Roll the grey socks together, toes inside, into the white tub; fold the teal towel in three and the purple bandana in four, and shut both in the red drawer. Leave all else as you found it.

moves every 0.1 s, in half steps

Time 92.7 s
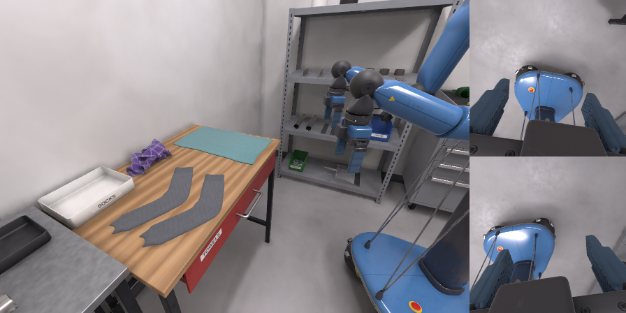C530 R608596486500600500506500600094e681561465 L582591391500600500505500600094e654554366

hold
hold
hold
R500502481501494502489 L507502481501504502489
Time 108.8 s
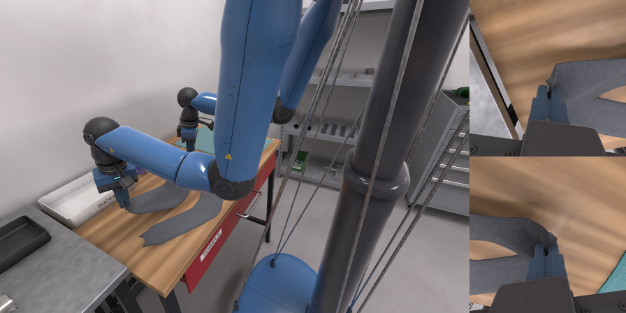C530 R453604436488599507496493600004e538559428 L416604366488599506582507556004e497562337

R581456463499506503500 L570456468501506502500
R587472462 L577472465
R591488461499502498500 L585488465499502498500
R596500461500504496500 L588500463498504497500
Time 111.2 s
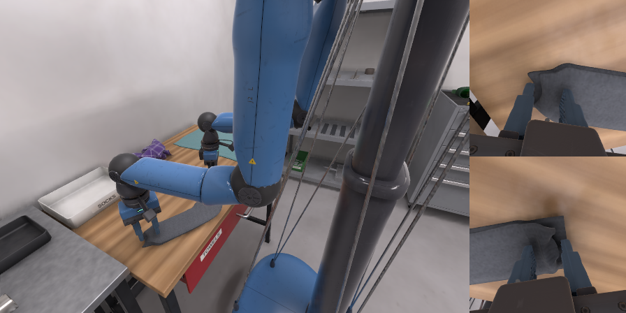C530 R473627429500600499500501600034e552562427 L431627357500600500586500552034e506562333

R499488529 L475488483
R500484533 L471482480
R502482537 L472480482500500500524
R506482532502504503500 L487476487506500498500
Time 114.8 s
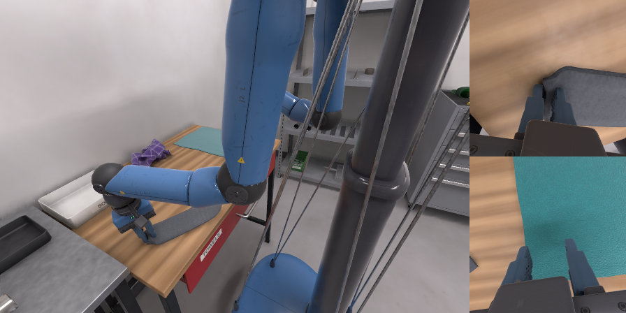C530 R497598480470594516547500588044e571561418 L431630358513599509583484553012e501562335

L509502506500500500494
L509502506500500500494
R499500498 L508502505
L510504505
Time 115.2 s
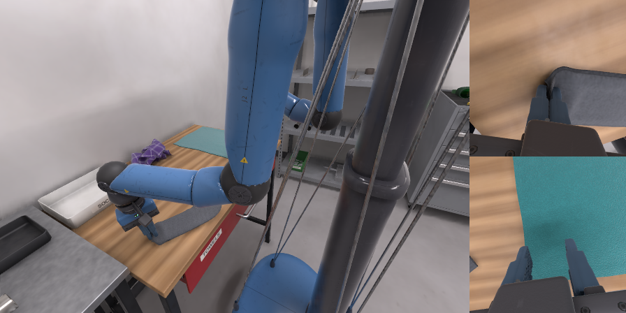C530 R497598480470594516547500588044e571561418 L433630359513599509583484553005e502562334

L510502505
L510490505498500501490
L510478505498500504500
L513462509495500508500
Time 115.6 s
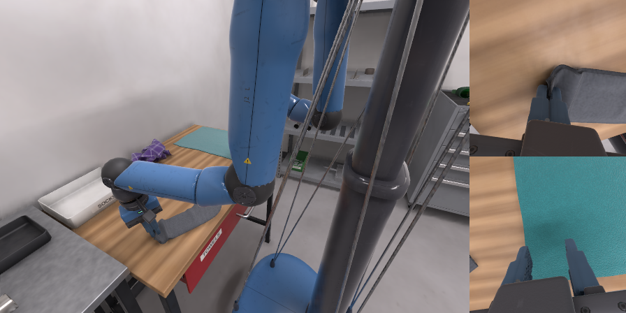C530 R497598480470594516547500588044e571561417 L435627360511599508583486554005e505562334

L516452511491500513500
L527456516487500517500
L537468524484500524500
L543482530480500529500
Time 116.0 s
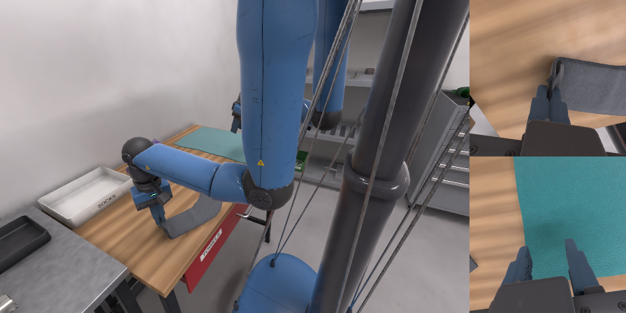C530 R497598480470594516547500588044e571561417 L440618364498600499584503554005e514562330

L544492529480500532500
L544506529478500533500
L543520527480500532500
L536526522480500529500
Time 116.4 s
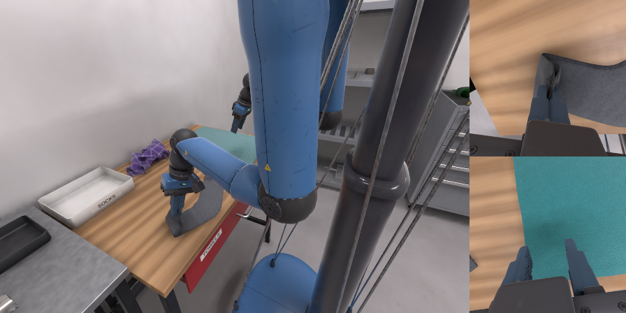C530 R497598480470594516547500588044e571561417 L450619370473595482580532551005e519561321

L528528518483500525500
L517524513488500519500
L511516507493500511510
L508506505496500505509
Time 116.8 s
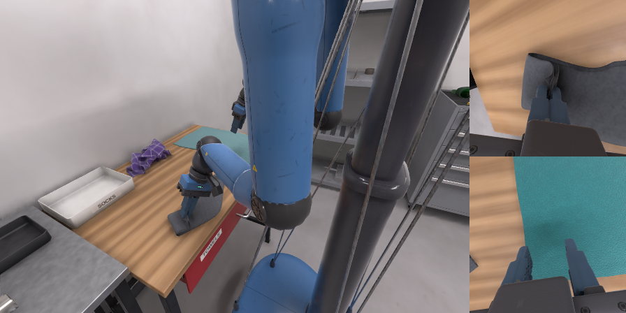C530 R497598480470594516547500588044e571561417 L454624373459587473573549547005e516561319

L505500504498500501522
L504498502
L507496503500500500514
L511480507502500496500
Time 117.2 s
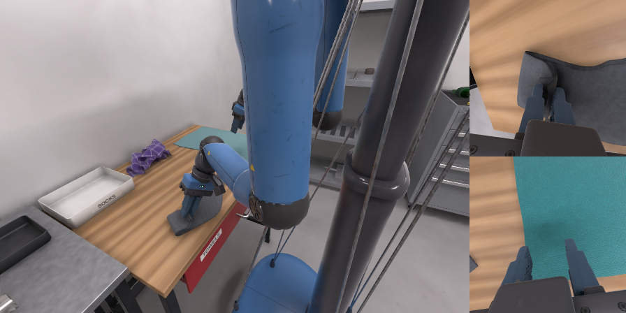C530 R497598480470594516547500588044e571561417 L456624374458587473573550547020e515561319

L516464511505500492500
L519456512508500490500
L518456510508500490517
L502470499510502486500
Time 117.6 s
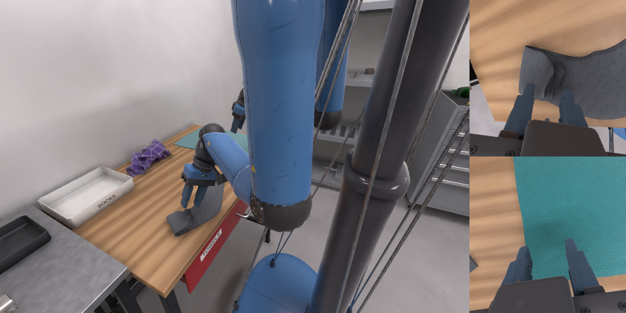C530 R497598480470594516547500588044e571561417 L460615376464590477576543549041e516561317

L483486485515502483520
L472494470521502477500
L465492463527502471500
L461488461530502469509
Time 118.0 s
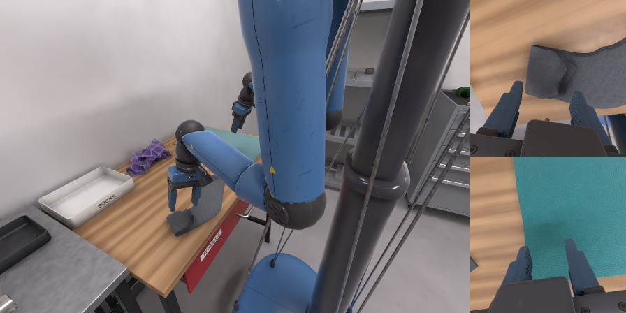C530 R497598480470594516547500588044e571561417 L454613370481598492583520553061e522560319

L460486459532502468500
L460486459532502468500
L464488466526502474500
L474490474517502482500
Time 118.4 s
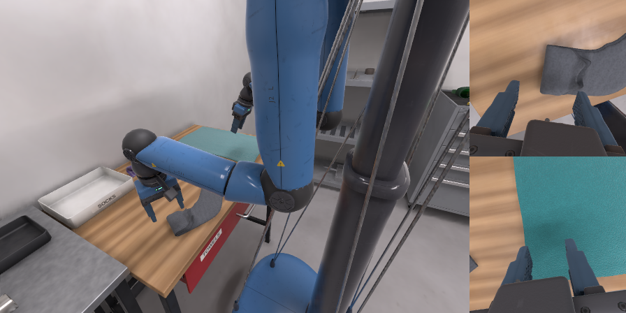C530 R497598480470594516547500588044e571561417 L446610362504599516584488552070e519562329

L488494484509502492500
L497498495
hold
hold
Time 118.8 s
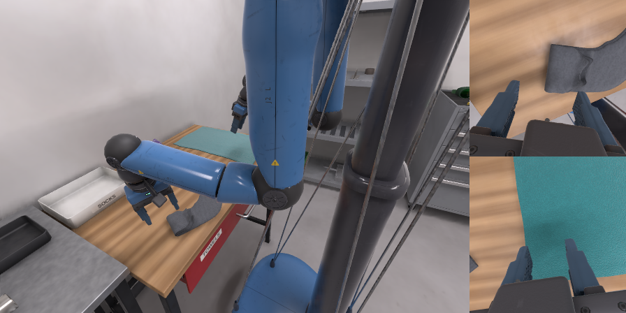C530 R497598479470594516547500588044e571561417 L444609360508598520584483551070e517562331

hold
hold
L503512508510502489500
L506524517521506477500
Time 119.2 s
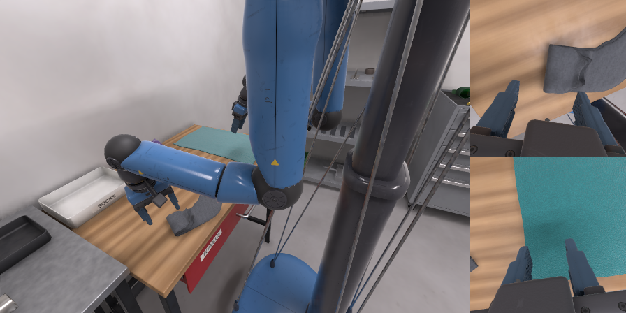C530 R497598480470594516547500588044e571561417 L445610361511597522584479550070e516562331

L509532525530508469500
L512538530535508466500
L516540525525506472500
L516536518509502480500
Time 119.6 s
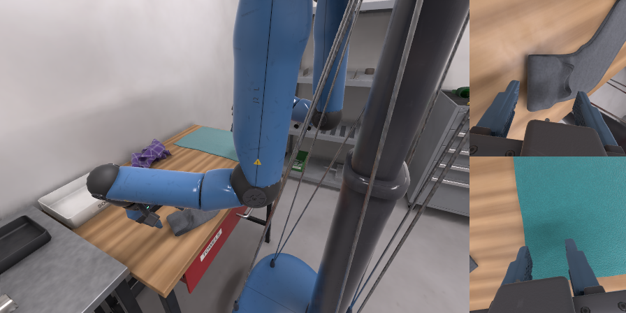C530 R497598480470594516547500588044e571561417 L447619367534585541578450537070e506562333

L514528510500500488500
L510520505497500495482
L507514503
L503510501500500500465
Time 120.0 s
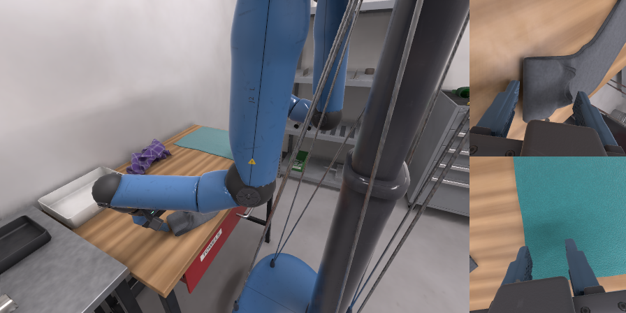C530 R497598480470594516547500588044e571561417 L450623369539583540575446538070e504562333

L500510500
L500512500500500500460
L500512500500500500469
L500510500500500500466
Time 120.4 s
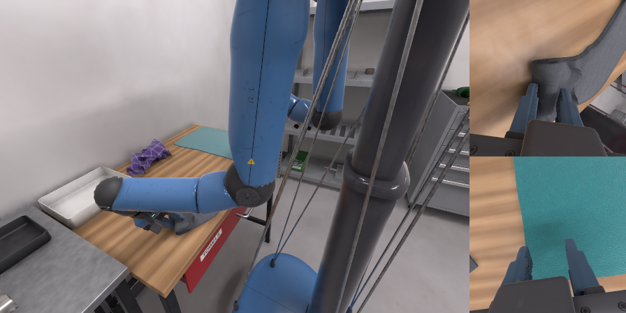C530 R497598480470594516547500588044e571561417 L450626369540583540575446537019e504562333

L499510498
L499510498
hold
L500504500
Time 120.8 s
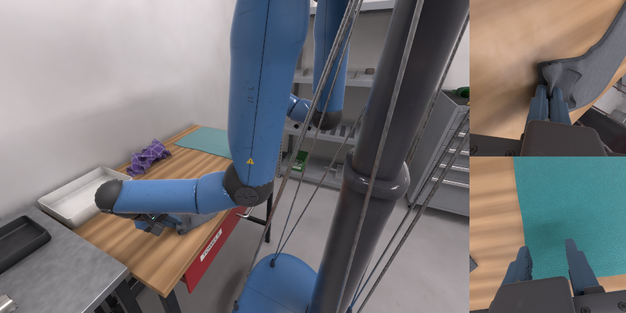C530 R497598480470594516547500588044e571561417 L450628369540582540575445537006e503562334

hold
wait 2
L503494501492498510500
L505484504485496521500
L510472508478494533500
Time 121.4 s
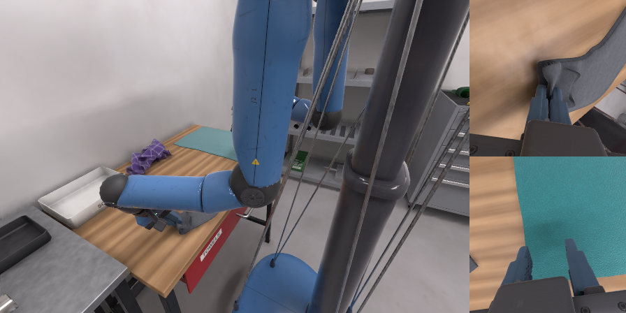C530 R497598480470594516547500588044e571561417 L450626369533587536578453541006e508562333

L514464508472492541500
L521466510467490549500
L524474516467490552500
L524482516468490551500
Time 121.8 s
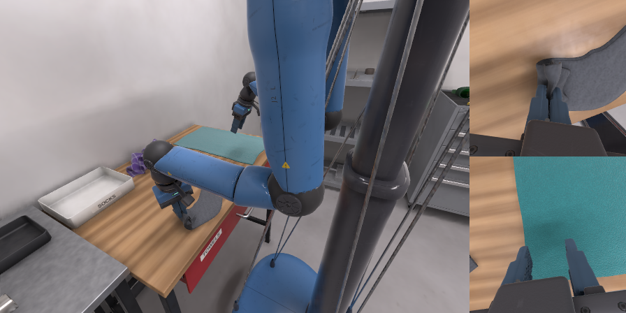C530 R497598480470594516547500588044e571561418 L454619371497599515585494553006e525560323

L521488515472492546500
L521494515473492543500
L522506517473492543500
L523516518473492543500
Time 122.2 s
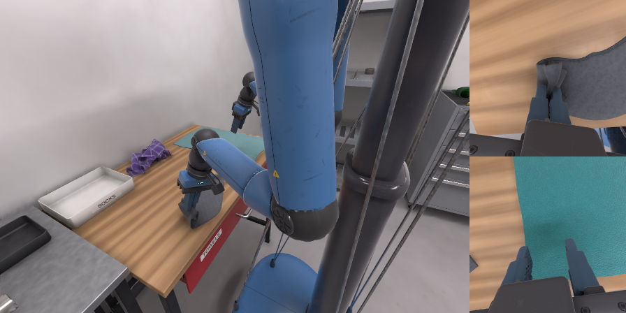C530 R497598479470594516547500588044e571561417 L459618375463593493576535555006e522559311

L526522519470490543500
L526522519472490541500
L522516517478494533500
L516510511485496521510
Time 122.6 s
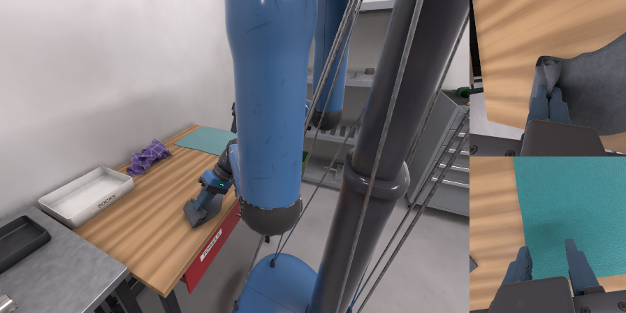C530 R497598480470594516547500588044e571561417 L464622378438574473557565549006e510561317

L510502505493496511507
L504498502499498503521
L503496501
L506492501501500497515
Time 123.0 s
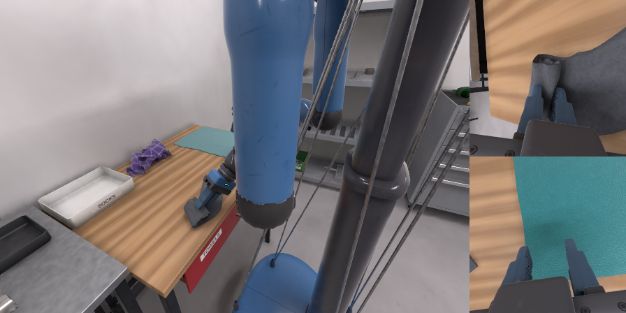C530 R497598480470594516547500588044e571561417 L466622379435570471553570548016e509561320

L511478507507502496500
L517464513511504495500
L521458515515504493500
L519462512515504490522
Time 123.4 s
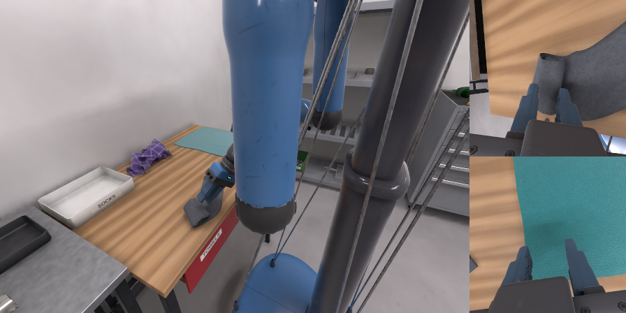C530 R497598480470594516547500588044e571561417 L469616382437575477557564552028e509561316

L504478500513504487500
L491492489512504478512
L479496478516504466500
L476492473521506458512
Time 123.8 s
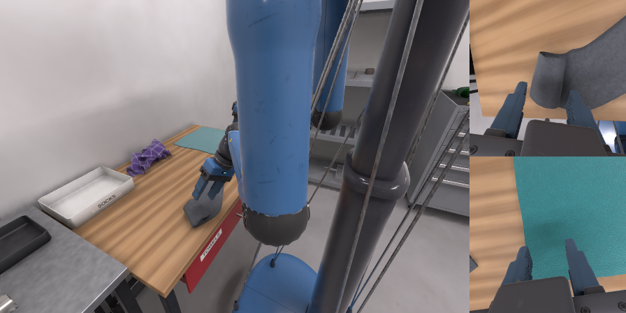C530 R497598480470594516547500588044e571561417 L468613380451587488568546556052e514559309

L477490472522508460500
L478488473523508462500
L478488473522508460506
L477488474520506461500
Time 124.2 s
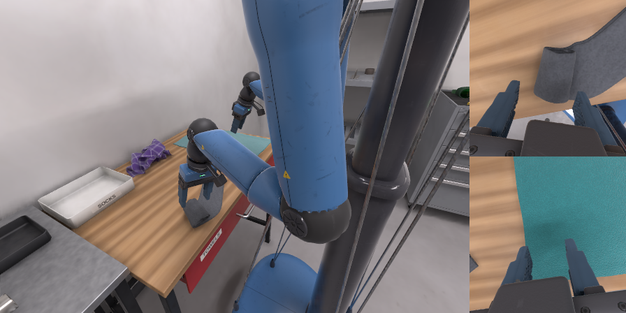C530 R497598479470594516547500588044e571561417 L463610374481598506581512557070e528558311

L475486476520506461500
L480488480517506468500
L485490484514506477500
L493496488508504486500
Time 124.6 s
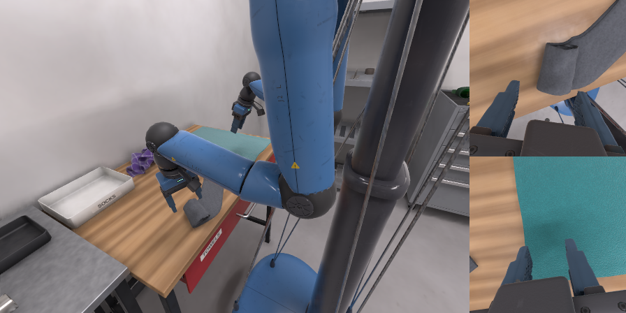C530 R497598480470594516547500588044e571561417 L459608370506598519584485553070e527560324

hold
hold
hold
hold
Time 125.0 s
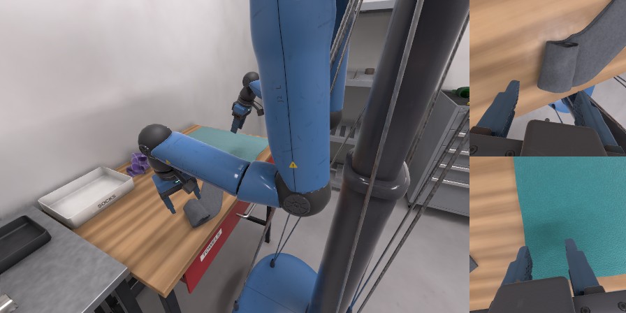C530 R497598479470594516547500588044e571561417 L459608369508598520583482552070e526560325

hold
L500512507511502491504
L501526516522504479506
L502538525531508471500
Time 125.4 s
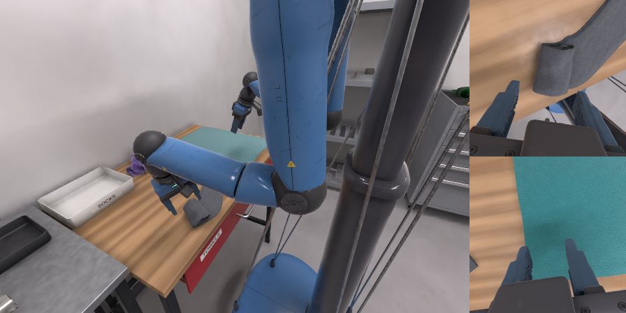C530 R497598480470594516547500588044e571561417 L459611371516595528582472549070e524561327

L504544528535510466500
L508544523522506472500
L511538517508502483500
L514528510501500490500
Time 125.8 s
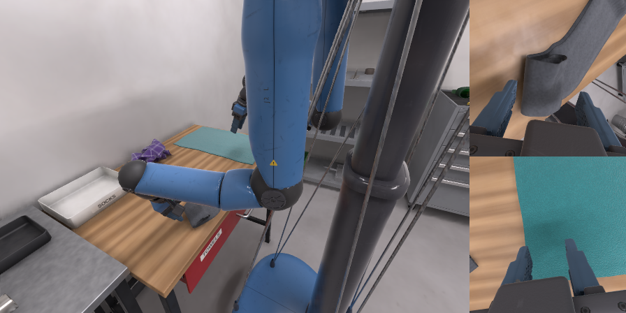C530 R496598480470594516547500588044e571561417 L461620376537583541576448538076e516562331

L510520505498500494481
L507514503
L501512502500500500462
L500512500
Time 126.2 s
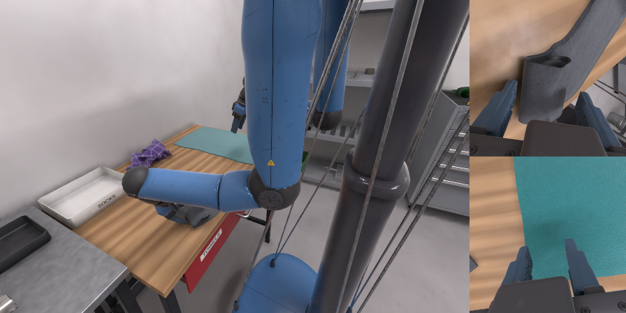C530 R497598480470594516547500588044e571561417 L462623376539583541575446539075e515562331

L500514500500500500460
L500512500500500500460
L500512500500500500490
L500512500500500500490
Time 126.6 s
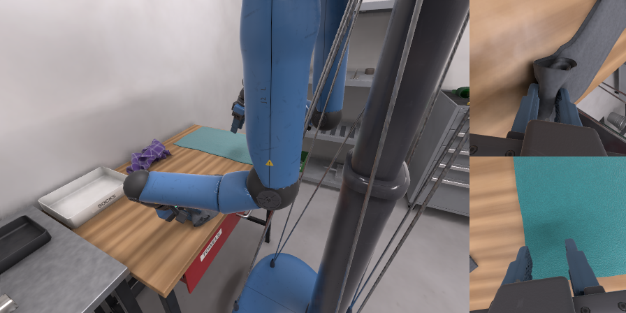C530 R497598480470594516547500588044e571561417 L462627377539582541575446539020e515562331

L500510500500500500490
L500506500500500500490
L500506500500500500490
hold
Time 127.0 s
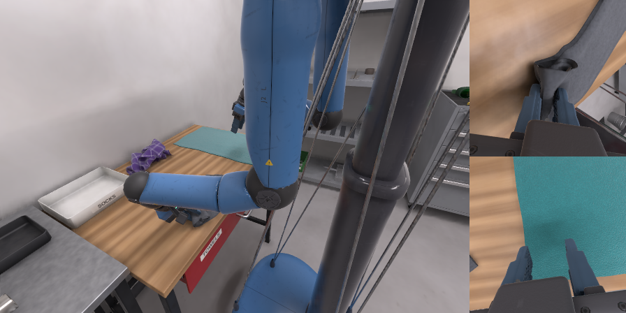C530 R497598480470594516547500588044e571561417 L462627377539582541574445538020e514562331

hold
L500506500500500500492
L502504499498500501493
L502504499498500501494
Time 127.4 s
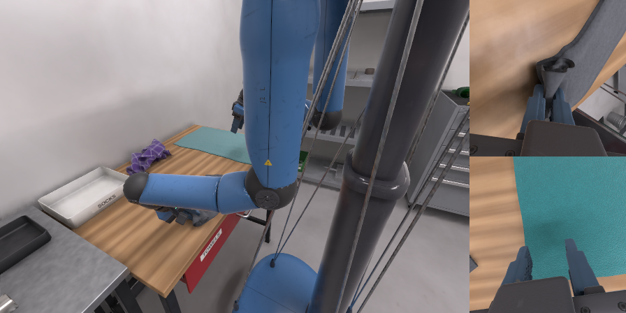C530 R497598480470594516547500588044e571561417 L462627377540582541574445538012e514562331

L499504498498500501494
L499504498498500501494
hold
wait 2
L503494501495498510500
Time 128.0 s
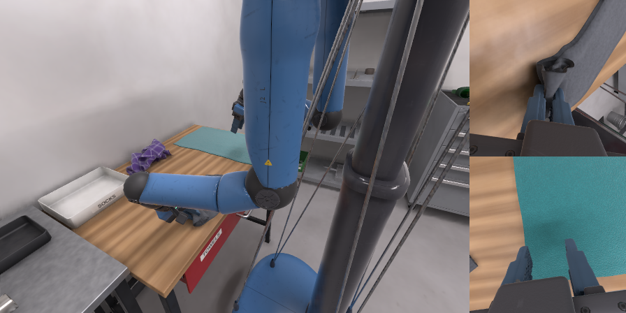C530 R497598480470594516547500588044e571561417 L462627377540582541574445538011e514562331

L505484504487496520500
L510472505479494530500
L514462508475490535500
L516464511470476535500
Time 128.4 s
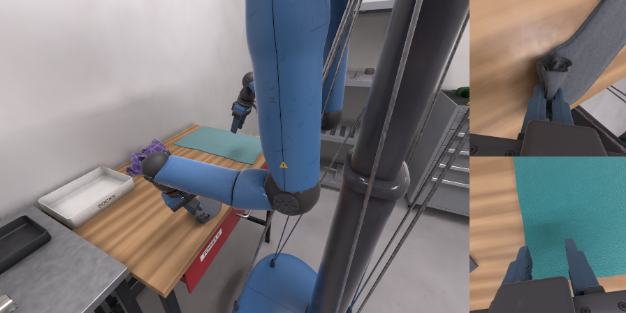C530 R497598480470594516547500588044e571561417 L464622378520593530581468549011e524561325

L517472515469462534500
L518480517471452533500
L520484516470446531500
L519490519468444528500
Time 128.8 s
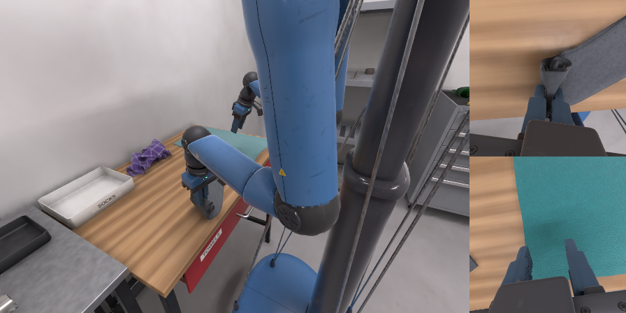C530 R497598479470594516547500588044e571561417 L468617381488599507563502577010e523559313

L514498522466444524500
L508510528464444518500
L503520534461444510500
L497526537460446508500
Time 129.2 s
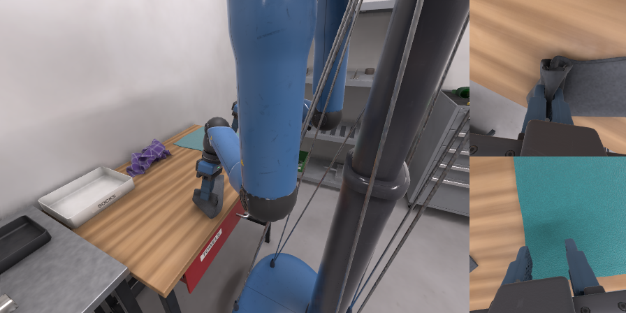C530 R497598479470594516547500588044e571561417 L470619387477594473525532591010e510562328

L496526535463448509500
L498526530472458508500
L498524523483470506510
L499514513493484504504
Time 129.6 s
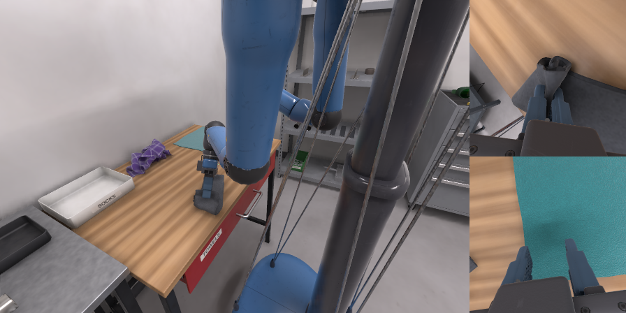C530 R497598480470594516547500588044e571561417 L469624394484583447494553585010e503561350

L499504506501496502517
L500500504
L500496504503502501511
L500482512511502502500
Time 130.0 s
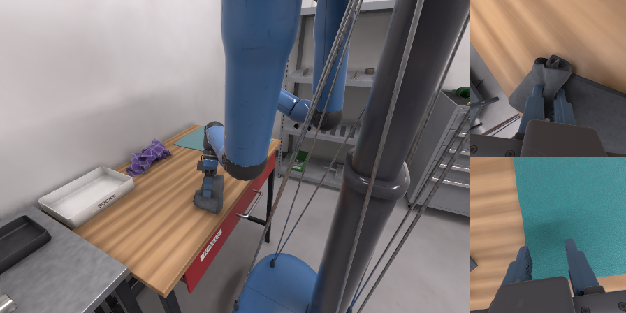C530 R497598479470594516547500588044e571561417 L469624395484583447492552585020e502560351

L500468519518502505500
L501458523521504508500
L501454521524504508517
L502464503521502503500
